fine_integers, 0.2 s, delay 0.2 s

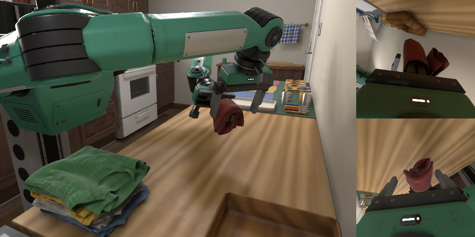R 640 32 172, -25 28 -93, -73 -68 0, 106. L 627 25 158, 66 -70 -28, 68 71 -17, 4. Base. Camera 773 -576 352, -41 85 -32, 90 43 -1
64032,3152,17228,-26919,11764,5237,10588,62724,2475,15788,5958,18164,-6855,378,0,0,0

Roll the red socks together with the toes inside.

63310,3517,15198,-26911,11759,5211,10588,62724,2464,15790,5936,18171,-6875,0,2,6,3
